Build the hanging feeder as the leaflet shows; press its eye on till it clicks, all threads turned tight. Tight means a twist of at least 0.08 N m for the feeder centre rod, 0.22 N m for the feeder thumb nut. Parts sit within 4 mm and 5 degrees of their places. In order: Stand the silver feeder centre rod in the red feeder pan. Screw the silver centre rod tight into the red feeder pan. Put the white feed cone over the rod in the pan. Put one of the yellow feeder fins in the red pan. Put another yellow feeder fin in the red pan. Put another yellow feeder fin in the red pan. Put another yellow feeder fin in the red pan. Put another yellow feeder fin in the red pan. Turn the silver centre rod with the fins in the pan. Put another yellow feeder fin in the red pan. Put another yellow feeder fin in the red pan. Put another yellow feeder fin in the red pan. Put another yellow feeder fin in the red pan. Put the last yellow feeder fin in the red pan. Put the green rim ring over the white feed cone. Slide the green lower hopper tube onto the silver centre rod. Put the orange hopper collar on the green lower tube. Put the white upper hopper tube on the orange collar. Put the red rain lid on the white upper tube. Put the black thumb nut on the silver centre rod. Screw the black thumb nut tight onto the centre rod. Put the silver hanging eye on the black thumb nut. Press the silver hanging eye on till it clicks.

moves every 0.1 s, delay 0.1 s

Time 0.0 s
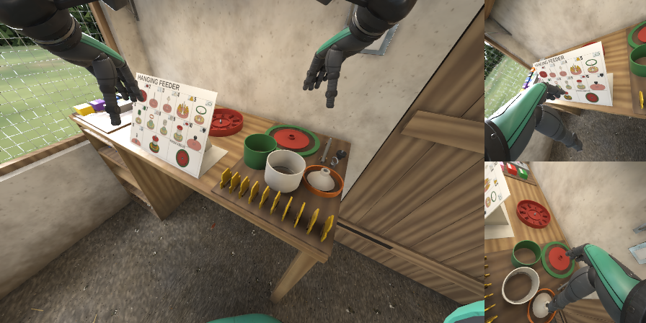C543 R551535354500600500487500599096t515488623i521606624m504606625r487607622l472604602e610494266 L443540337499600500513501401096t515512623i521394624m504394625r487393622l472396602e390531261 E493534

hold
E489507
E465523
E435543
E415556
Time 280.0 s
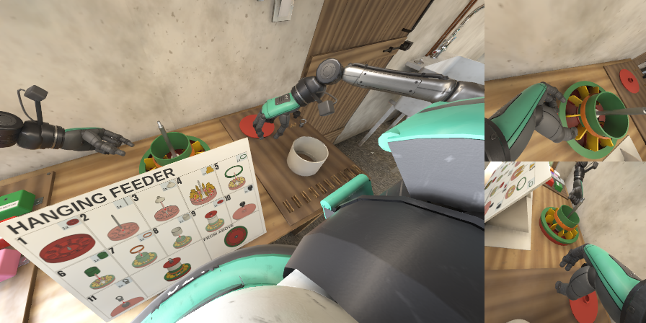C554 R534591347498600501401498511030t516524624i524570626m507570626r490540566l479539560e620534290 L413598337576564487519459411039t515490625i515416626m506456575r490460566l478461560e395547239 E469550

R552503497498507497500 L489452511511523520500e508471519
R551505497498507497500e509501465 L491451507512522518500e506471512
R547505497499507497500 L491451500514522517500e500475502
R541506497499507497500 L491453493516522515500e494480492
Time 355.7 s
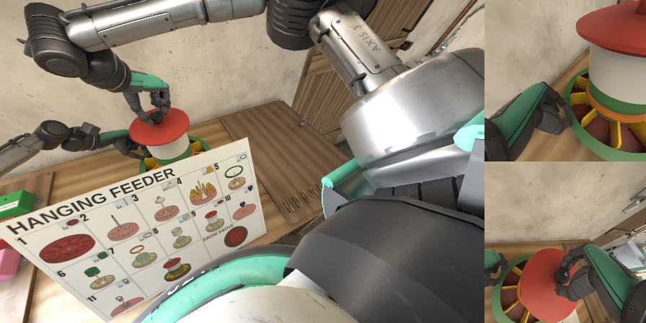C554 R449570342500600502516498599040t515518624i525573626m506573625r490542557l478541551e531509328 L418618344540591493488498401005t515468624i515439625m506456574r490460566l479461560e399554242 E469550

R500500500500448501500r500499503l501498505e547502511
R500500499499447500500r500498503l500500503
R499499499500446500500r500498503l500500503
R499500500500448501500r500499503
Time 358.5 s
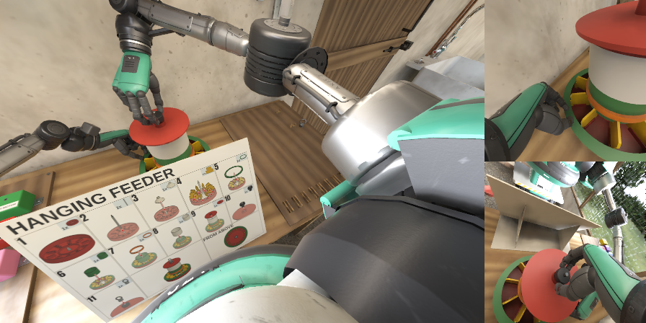C554 R449570341500600500492500400032t515521625i524566626m506568625r490540566l479539560e519530328 L418618344540591493488498401005t515468624i515439626m506456574r490460566l479461560e399554242 E469550

R500500500500515500500t500505499i500499499m500499499 Li500498500
R500500501500526500500t501512498i499496499m500497499r500500498l500500498e530500513
R500500501500536500500t501517496i499492498m500494497r500500497l500500497
R500500501500543501500t502519496i498490498m500491497r500500497 Li499498500
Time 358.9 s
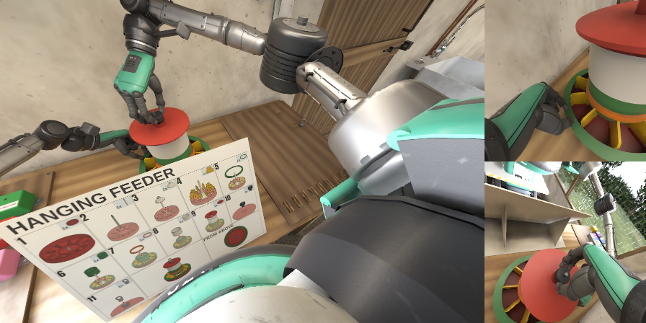C554 R449570341501600500457500410028t514523624i524567625m506568625r490540564l479539558e531531333 L418618344540591493488498401006t515468624i516439625m506456574r490460566l479461560e399554242 E469550

R500500501500547501500t503520495i498489497m500490496r500500497l501500497e553497509 Lt499500500
R500500501500549501500r500500497
R500500501500550501500r500500497l501501498
R500500500500549501500r500500497l500500498e533483499
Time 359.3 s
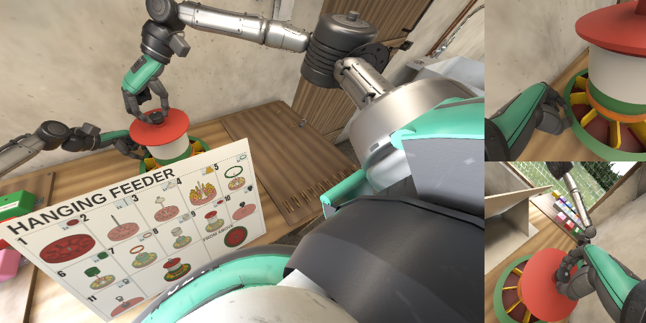C554 R449570342500600500408500462027t515524624i524566625m506567625r490540561l479540555e551529336 L418619344540591493488498401006t515468624i515438625m506456575r490460566l479461560e399554242 E469550

R500500500500547501500
R500500501500545501500r500501497l500500498
R500500501500544500500e502477496 Li499500500
R500500501500540500500
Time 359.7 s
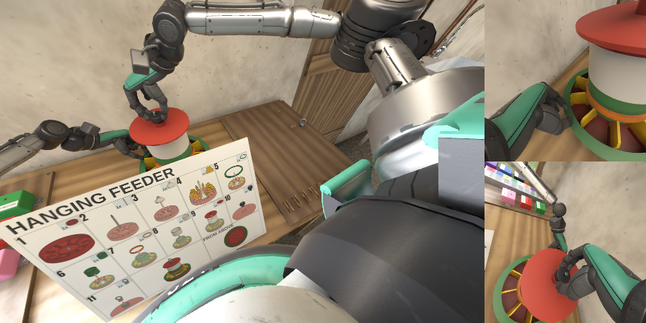C554 R449571342500600501404500529027t514524624i524566625m506567625r490540558l479540553e557519334 L418619344540591493488498401006t515468624i515438625m506456575r490460566l479461560e399554242 E469550

R500500501500532501500r499501499l500501499
R501500501500523501500e492491498
R501500501500512500500 Li500501500
Rt506519495r500502499l500501499
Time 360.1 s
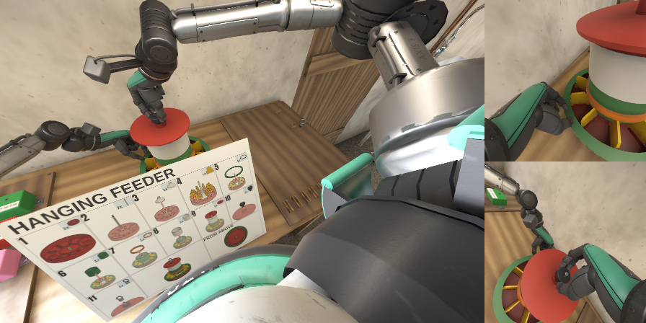C554 R449570342499600501420499560027t512524624i524566625m507568625r490541557l478541552e554515333 L418618344540591493488498401005t515468624i515438625m506456575r490460566l479461560e399554242 E469550

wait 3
Li500500501
hold
hold
Rt507519495i498489497
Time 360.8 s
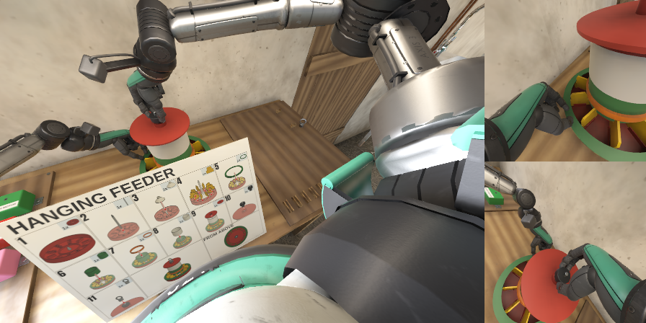C554 R449570342499600501420499560027t513524624i524566625m507568625r490543556l478542551e554515333 L418618344540591493488498401005t515468624i516439626m506456574r490460566l479461560e399554242 E469550

hold
R500500501500501500500
R500500501500508500500
R501500501500515500500 Li499499499
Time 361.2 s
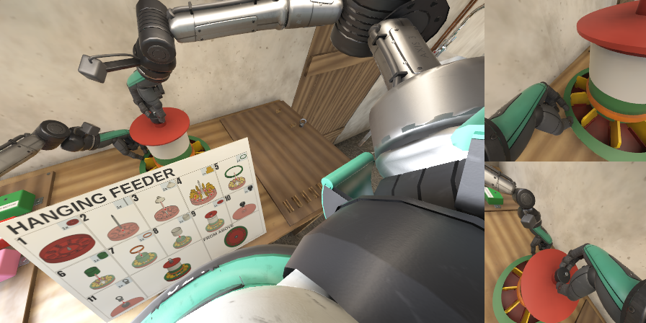C554 R449570342499600501423499564027t514524624i524566625m507567625r490543556l478542551e553514333 L418618344540591493488498401005t515468624i516440626m506456574r490460566l479461560e399554242 E469550

R501500500500518500500
R500500500500518500500 Li499498499
R500500500500511500500e491494498
R501500501t507519495 Li500500501
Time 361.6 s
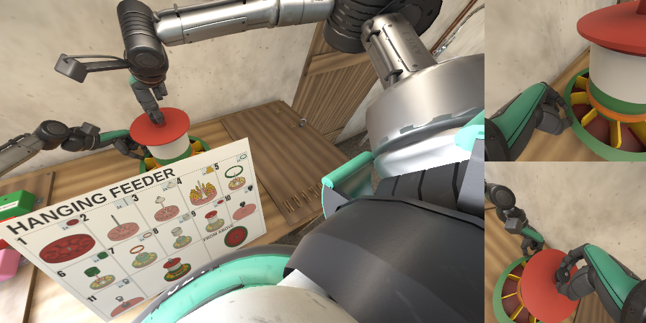C554 R449570342499600501439498579027t514524624i524566625m506567625r490543556l478542551e549512333 L418618344540591493488498401005t515467624i515438625m506456575r490460566l479461560e399554242 E469550

hold
hold
R501500500500509500500
R501500500500516500500
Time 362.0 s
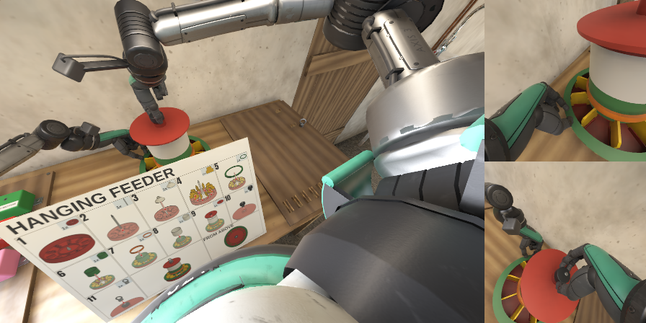C554 R449570342499600501443498582027t515524624i524566625m506567625r490543556l478542551e548512332 L418618344540591493488498401005t515468624i516439626m506456574r490460566l479461560e399554242 E469550

R500500500500519500500
R500500500500518499500
R500500500500511499500i498488496m499492497 Li499499499
hold
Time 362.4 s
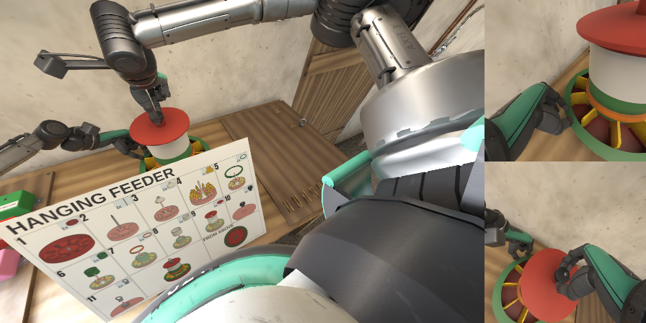C554 R449570342500600501464499593027t515524624i524566625m506567624r490543556l478542551e543511331 L418618344540591493488498401005t515468624i516439626m506456574r490460566l479461560e399554242 E469550

hold
Li500499500
R500500500500502500500 Lt500501500
R501500500500508500500
R501500500500515500500e487494496
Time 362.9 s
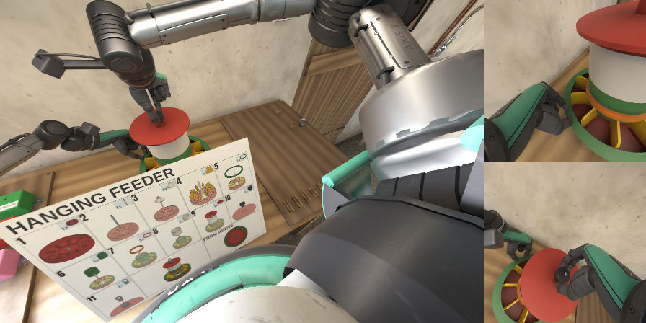C554 R449570342500600501466499594027t515524624i524566625m506567624r490543556l478542551e541511331 L418618344540591493488498401005t515467624i516439625m506456575r490460566l479461560e399554242 E469550

R500500500500518500500
R500500500501518500500
R501500500501511500500
R501500500500504500500
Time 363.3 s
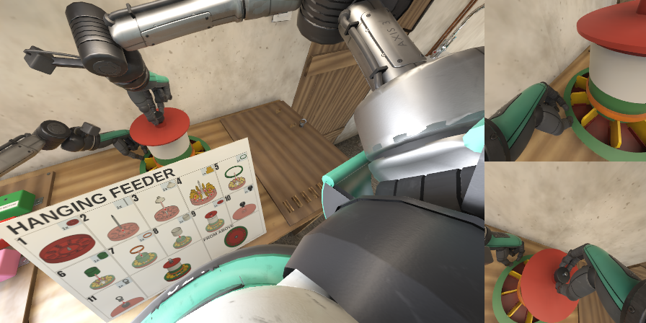C554 R449570342500600502490498599027t514524624i524566625m506567624r490543556l478542551e535509330 L418619344540591493488498401005t515467624i516439625m506456575r490460566l479461560e399554242 E469550

Rt508520494m500492498 Lt500501501
Li500500501
R501500501500502500500
R501500501500508500500
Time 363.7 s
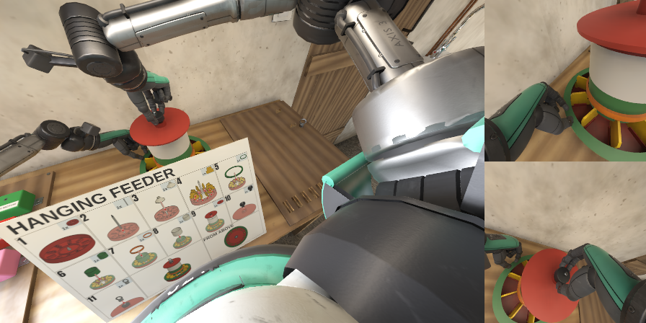C554 R449570342500600502492498600027t514524624i525566625m506567625r490543556l478542551e535510330 L418618344540591493488498401005t515467625i516439626m506456574r490460566l479461560e399554242 E469550

R501500501500515500500 Lt500502501
R501500501500519500500
R502500500500518500500
R501500500500512500500 Li499500499
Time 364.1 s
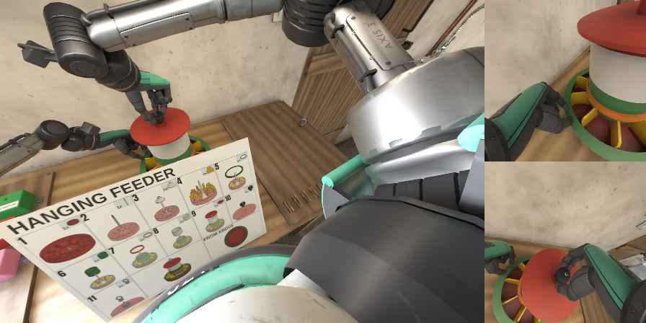C554 R450570342500600502515498599027t516524624i525566625m506567625r490543556l478542551e530510328 L418618344540591493488498401005t516467625i516439626m506456574r490460566l479461560e399554242 E469550

Lt499502500
hold
Lt499502499i500499500
R502500500500502500500
R502500500500508500500
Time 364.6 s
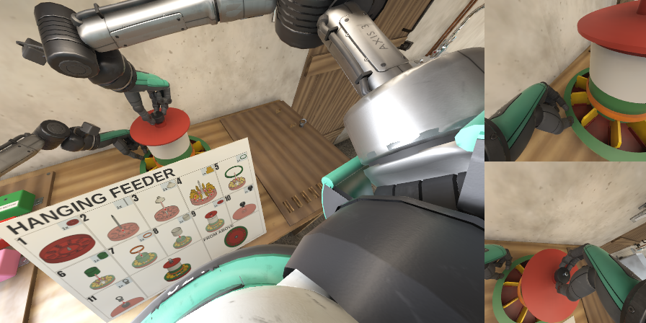C554 R449570342500600502519498598027t515524624i525566625m506567625r490543556l478542551e528510328 L418618344540591493488498401005t515468624i516439625m506456574r490460566l479461560e399554242 E469550

R501501500500515500500e488499495
R501501500500519500500
R502500500500518499500 Li500499501
R502500500500511499500 Lt499500501
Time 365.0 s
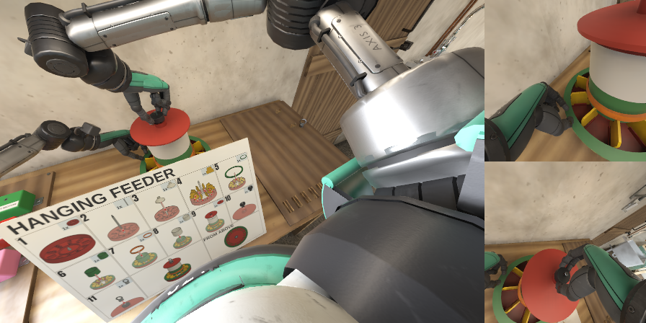C554 R449570342500600502539498592027t514524624i525565625m506567625r490543556l478542551e522511326 L418619344540591493488498401006t515469624i516439625m506456574r490460566l479461560e399554242 E469550

hold
Li499499501
Rt510519495
R502501500500503500500 Lt499500500i499499500
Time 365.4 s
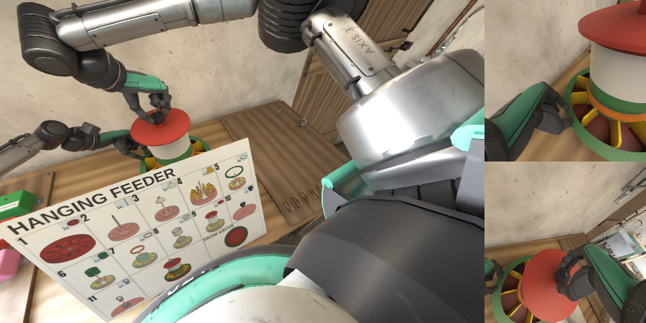C554 R450570342501600502544498590027t514524624i525565625m506567625r490543556l478542551e522511325 L418618344540591493488498401006t515468625i516439626m506456574r490460566l479461560e399554242 E469550

R502501500500509500500
R502501500499516500500
R501501500499519500500
R500501500500518500500e487499492
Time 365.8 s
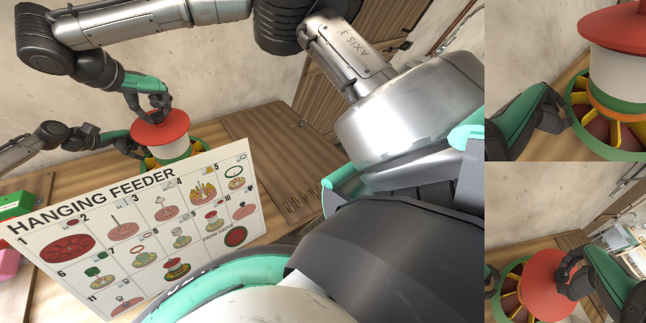C554 R450570342501600501558498582027t514524624i525566625m506566625r490543556l478542551e518513324 L418618344540591493488498401006t515468625i515439626m506456574r490460566l479461560e399554242 E469550

R500501500500511500500
Lt500500499
R501501501500502500500t512520494i497487496
hold
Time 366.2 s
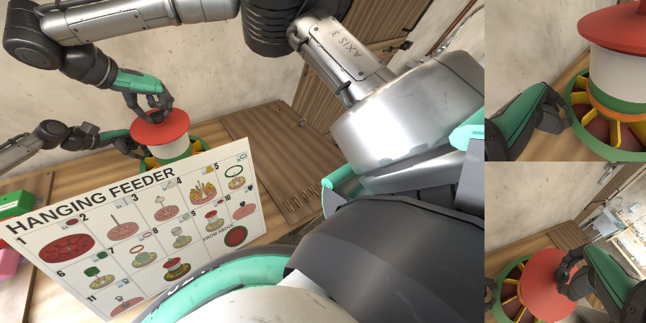C554 R450570342501600502567498574027t513524624i525566625m506566625r490543556l478542551e516512322 L418618344540591493488498401006t515468624i515439626m506456574r490460566l479461560e399554242 E469550

Li499499499
Rt510516496i497491497m500495498
Rt503505499i499497499m500498499 Lt500500501
R500501501500502500500t500499500i500501500m500501500
Rt500499500i500501500m500501500 Li500500501
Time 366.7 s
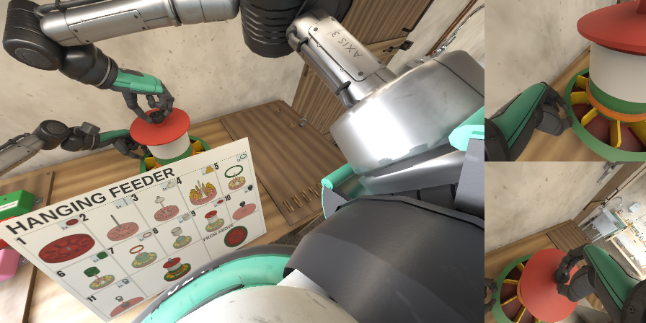C554 R450570342501600502568498573029t512522624i525566625m506567625r490543556l478542551e515512322 L418618344540591493488498401005t515468624i515438625m506456575r490460566l479461560e399554242 E469550

R500499500t501499500i500502500m500502500
R500495500500498500500t501498500i500502500m500503500
R500489500500494500500t501495500i500507500m500507500r500499501l500499501
R500485500500491500500t502491500i500511500m500511500r500500503
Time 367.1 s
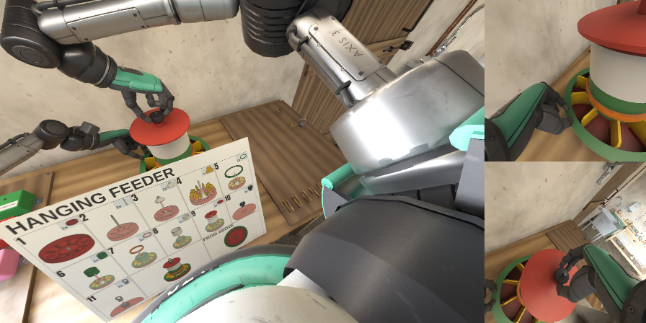C554 R450568342501600502566498575036t513520624i525570625m506571625r490543556l478541551e516511322 L418618344540591493488498401005t515468625i516439626m506456574r490460566l479461560e399554242 E469550

R500484500500490500500t502494500i499510500r500499504l501498505
R500487500500491500500r500498507l501499504
R500489501500493500500l501498504
R500494500500496500500r500499505l501499503
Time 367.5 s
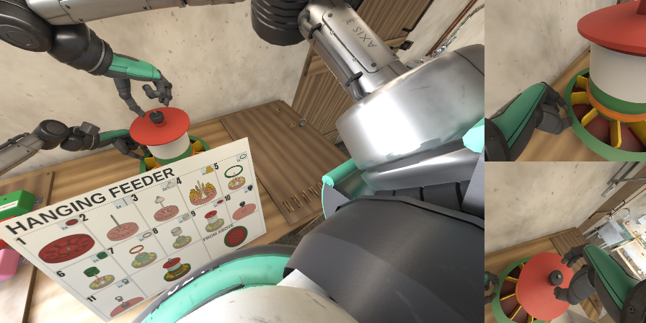C554 R450562342501600502555498583051t515514624i524580625m506579625r490540563l479539556e520507323 L418618344540591493488498401005t515468625i516439626m506456574r490460566l479461560e399554242 E469550

R500498500r500500502
Rr500500502l500500502 Lt500500499
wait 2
Rt500497501i499504501m500496499 Li499500499
Rt500490502i496513502m499483489
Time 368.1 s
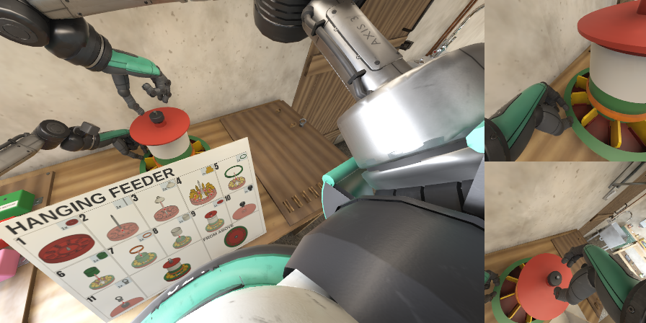C554 R450561342501600502554498584051t515513624i524580625m506579625r490540566l479538559e520507323 L418618344540591493488498401005t515468624i516439626m506456574r490460566l479461560e399554242 E469550

Rt500481501i494518501m499470471 Lt500500501
Rt501479499i494519498m500470458
Rt501485498i495512497m501485465l500501501
Ri498506498m501495480 Li500499501
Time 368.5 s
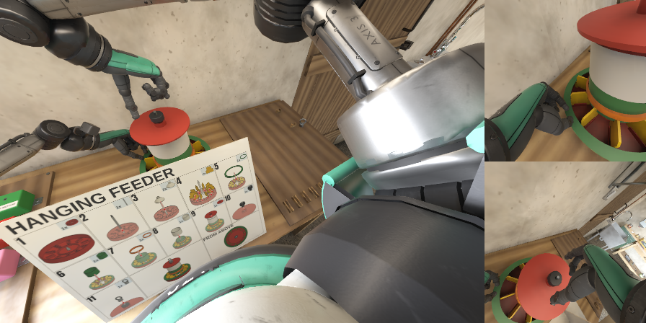C554 R450561342501600502554498584067t515492624i518602625m505546588r490540566l479538559e520507323 L418618344540591493488498401004t515467624i516439625m506456575r490460566l479461560e399554242 E469550

Ri498502499m501499492
hold
R502499501t499502501i499498501 L501499500t500501500
R513495506500497500500t500508501i500492501m500500499e515490503 L501490500
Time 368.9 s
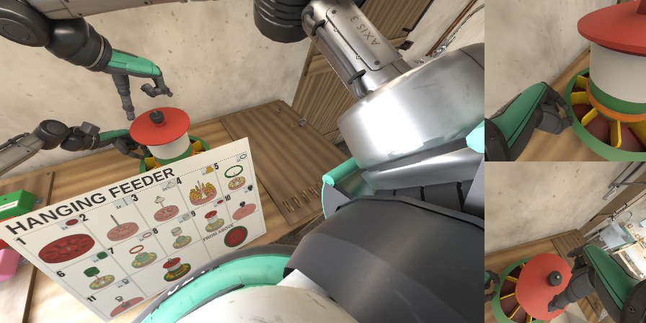C554 R450561342501600502554498584071t515488623i515605624m506544575r490540566l478539560e520507323 L418618344540591493488498401005t515467625i516439626m506456574r490460566l479461560e399554242 E469550

R527492512500495500500t500511501i500489501e530481505 L500479500501501501500
R540495517500495501500t500513501i500489500e542485509 L499467498504506504500
R548501520499496501500e550493511 L498461494508512506500
R550505522499496500500i500492500 L490457489512517508500
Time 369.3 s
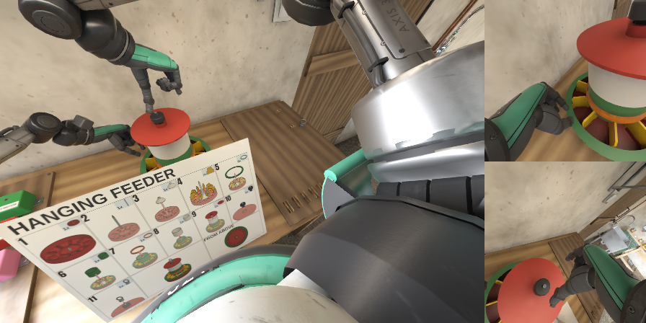C554 R463560348500600502549498587051t515502627i515591626m506544574r490540566l478539560e538502327 L418608343536593495482501402006t515468625i516438626m506456574r490460566l479461560e395549239 E469550

R548506523500497500500t500503498i500488500 L482457483513519508500
R547509523500497499500t500508499i500488500 L476460477513519507500e487489477
R547510523500497499500t500510500i500490500 L472463475513518506500e488490476
R548512523500497500500t500511500i500490500 L470464475511515504500
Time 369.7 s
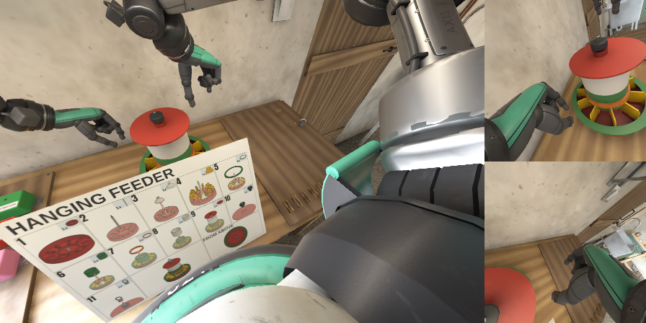C554 R484564358500600501544499590037t515509624i515578626m506544574r490540566l478539560e560505329 L409591335524597504455515412006t515468625i516438626m506456574r490460566l479461560e390544229 E469550

R547514524500497500500t500511500i500495500 L470465475509511502500
R546515525500497500500t500509500i500495500 L471464476507509501500
R544518525500496499500t500499500i500496500 L471467476506508501500
R542522526500496499500t501505499i501489498m500500498r500500498l501500498 L472478475507509501500
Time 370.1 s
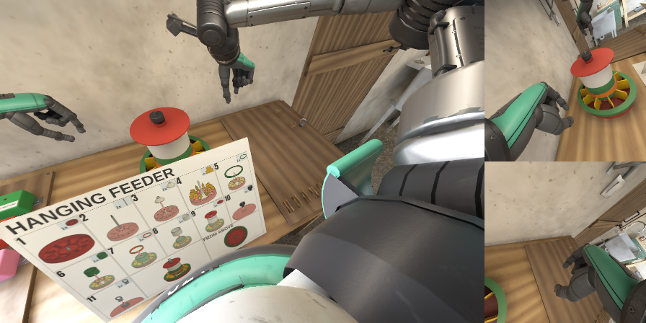C554 R504570369499600500540500592021t515521625i515571626m506544574r490540566l478539560e579513327 L396575325522597514441524423006t515468625i516438626m506456574r490460566l479461560e387541220 E469550

R540525526500496500500t500503500i500499500m500500501r499500500l501500500 L474491474509511501500e497499485
R539528525501496500500t500507499i500496499m500499500r500500499l501500500 L482504480507509500500
R539528524501496500500t499502500i499505500m500500501r500500501l500500501 L489509488504505500500
R541528522500497500500e525525487 L496508495502503500500
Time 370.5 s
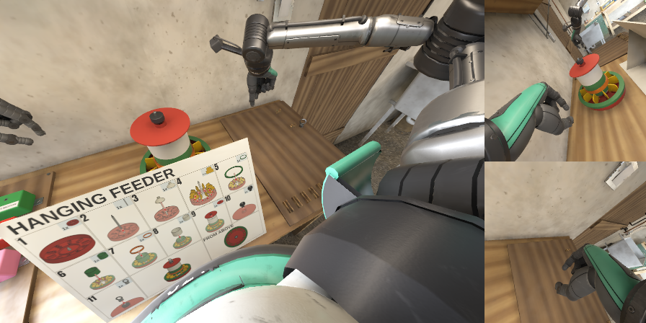C554 R522582380500600500534500594015t515525624i516565625m506543574r490540565l479539559e593523322 L387573316523595521431531435006t515468625i516438626m506456574r490460566l479461560e386543215 E469550

R543526521500497500500 L499502499
R545524519501497500500i500501501
R545522518501497500500
R546521517500498500500
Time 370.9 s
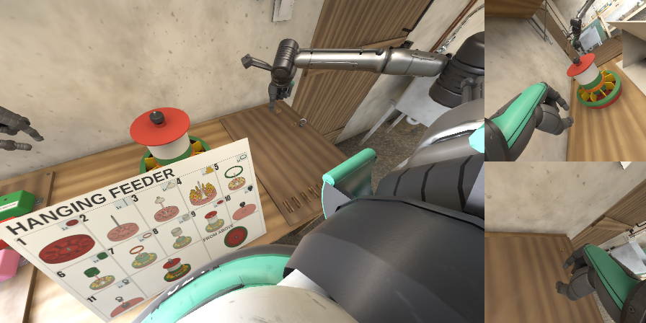C554 R541593389499600500529500596017t515524624i515570625m506544574r490540566l479539560e603531314 L386574315523595522430532436006t515468625i516438626m506456574r490460566l479461560e386543215 E469550

R546522516500498500500
R547521516500497500500
R547521516
R544520514501498500500
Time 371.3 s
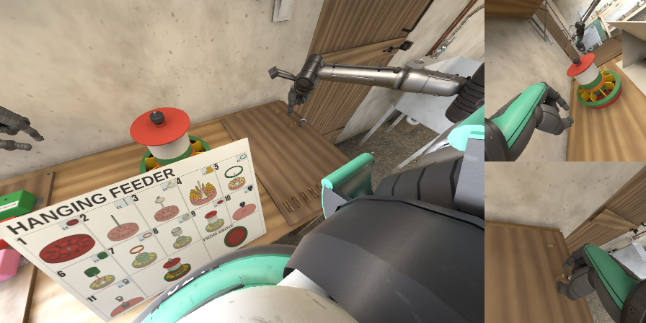C554 R561603397499600499525501597017t515524624i515569626m506544574r490540566l479539560e609535308 L386574315523595522430532436006t515468625i516438626m506456574r490460566l479461560e386543215 E469550

R538518512501498500500
R528515509
R518512506500499500500
R508507503
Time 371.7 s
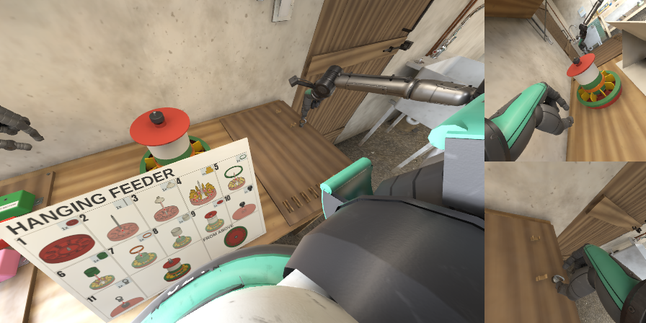C554 R576611402499600500523501597017t515524624i515569626m506544574r490540566l479539560e610536307 L386574315523595522430532436006t515468625i516438626m506456574r490460566l479461560e386543215 E469550

R502502500
hold
hold
hold
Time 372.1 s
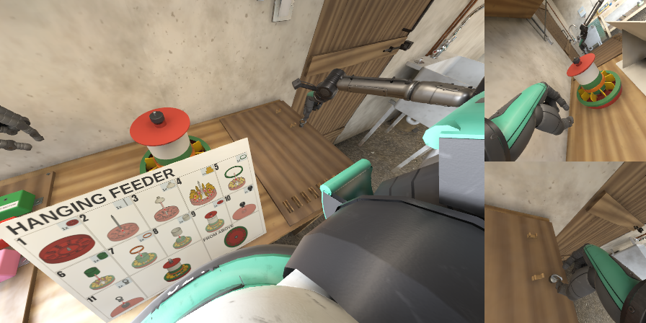C554 R577612402499600500522500597017t515524624i515569626m506544574r490540566l479539560e610536307 L386574315523595522430532436006t515468625i516438626m506456574r490460566l479461560e386543215 E469550

hold
L500500500
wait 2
R501507500
R501515500
R501519500
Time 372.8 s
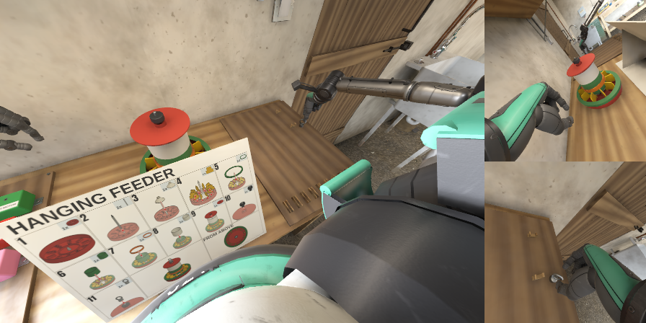C554 R577615402499600500522500597017t515524624i515569626m506544574r490540566l479539560e609536308 L386574315523595522430532436006t515468625i516438626m506456574r490460566l479461560e386543215 E469550

R501519500
R500517500
R500515499
R500509499
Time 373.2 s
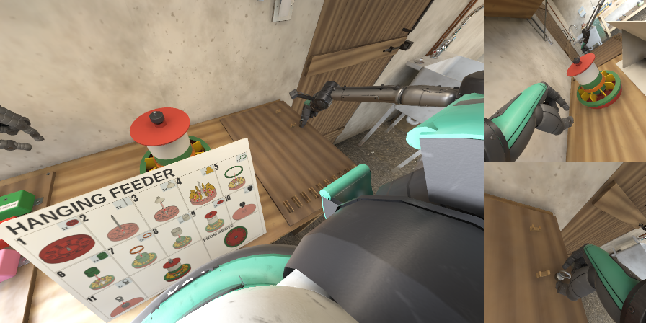C554 R577623402499600500523500597017t515524624i515569626m506544574r490540566l479539560e607536310 L386574315523595522430532436006t515468625i516438626m506456574r490460566l479461560e386543215 E469550

hold
hold
Rt500504500i500494499
R500500500500499500500
R500500500500498500500t500504500i500494500
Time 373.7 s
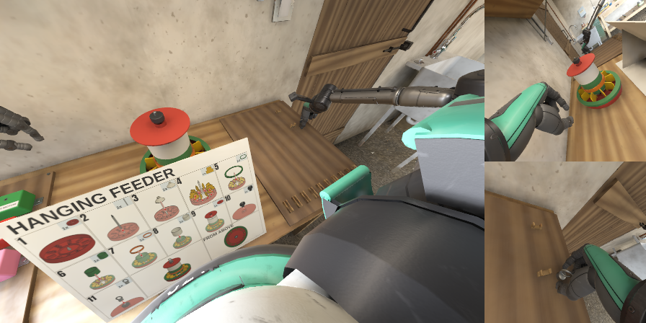C554 R577623402499600500522500597014t515526624i515566625m506544573r490540566l479539560e607536311 L386574315523595522430532436006t515468625i516438626m506456574r490460566l479461560e386543215 E469550

R500500500500498500500t500504500i500496500
Ri500496500
R501500500500499500500t500503500i499500500
R500500500500498500500i500496499
